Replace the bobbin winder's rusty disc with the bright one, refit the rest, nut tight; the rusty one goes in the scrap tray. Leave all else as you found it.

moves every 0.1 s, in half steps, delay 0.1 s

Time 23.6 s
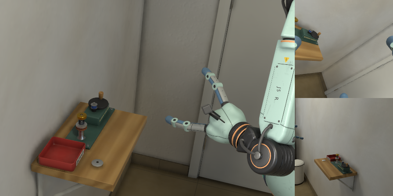C530 R543630480451507587581466548142t500418647i571541647m429541647e592555473

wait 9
R498500501499500503500t500501500i499500500m501500500
R493500505490500513500t500512500i490494500m510494500
R488500509479502523500
R482498515467502537500t500510499i491495499m509495499
R476498520455504550500t500507499i491495499m509495499
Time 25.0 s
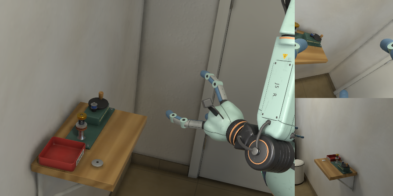C530 R541630482450511586585487551124t500430647i560535647m440535647e592553477

R470498522446508560500t500506500i490495500m510495500
R467498526439510565500t500506500i490494500m510494500
R467498526437514565500t500506500i489494500m511494500
R465498526436518566500t500507500i490494500m510494500
R465498526434520567500t500508500i490494500m510494500
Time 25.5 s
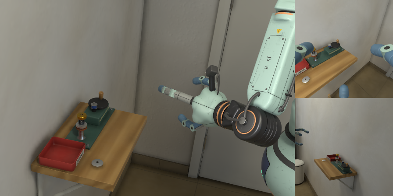C530 R533630488448526581578554532097t500439646i547527647m453527647e593548486

R465500526434522567500t500508500i490494496m510494496
R466500524436526562500t500509500i490494492m510494492
R477500518454520542500t500509500i488493487m512493487
R491498506481508518500t500511497i490494490m510494490
R500500500t500512493i491495494m509495494
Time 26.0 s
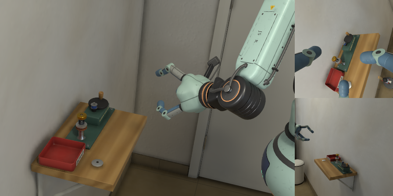C530 R525630494446541574541589481058t500454646i528516635m472516635e596544497

Rt500512489i497498498m503498498
Rt500512489i497498499m504498499
Rt500510493
Rt500506498m501499500
Rt500501502i490495495m509495495
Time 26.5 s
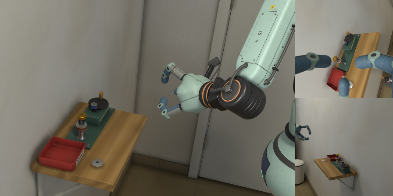C530 R525630494446540574541589482038t500472633i523513633m477513633e596544497

Rt500493503i499500500m500499500
Rt500499499m499501501
R498500501t500504497i504502502m496502502
R491504504490506508500
R480508510479510519500
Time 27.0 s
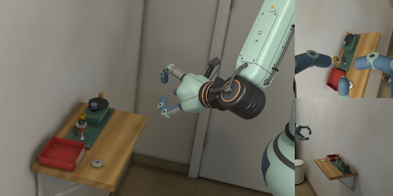C530 R524630494446541574539590478036t500473633i522513632m478513632e596544497

R470512516466516528500t500501500
R461516522454524537500
R456518526445532545500
R454520526437538553500
R454518526433542554500
